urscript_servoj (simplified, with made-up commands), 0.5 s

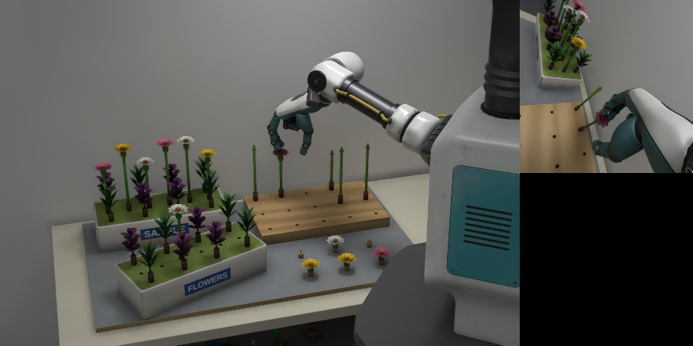R joints 30 46 74 47 -67 -11, 542 -562 169, 5 -3 -100, 100 -3 5, 43, tips 15 18 125, 24 76 126, 6 76 125, -10 40 66, -22 39 59. Torso joints 376. Base. Camera -162 1010 989, 40 -80 -46, -90 -43 -2
servoj([0.5265, 0.8044, 1.2849, 0.8150, -1.1776, -0.1989])
rq_move(140)
set_thumb([0.015, 0.018, 0.125])
set_index([0.024, 0.076, 0.126])
set_middle([0.006, 0.076, 0.125])
set_ring([-0.010, 0.040, 0.066])
set_little([-0.022, 0.039, 0.059])
set_torso([0.376])
set_base([0.000, 0.000, 0.0000])

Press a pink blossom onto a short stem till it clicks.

servoj([0.5065, 0.7979, 1.2339, 0.8404, -1.1293, -0.2377])
rq_move(139)
set_thumb([0.015, 0.017, 0.125])
set_index([0.024, 0.077, 0.125])
set_ring([-0.010, 0.040, 0.067])
set_little([-0.021, 0.039, 0.059])
set_base([0.000, 0.000, -0.0001])
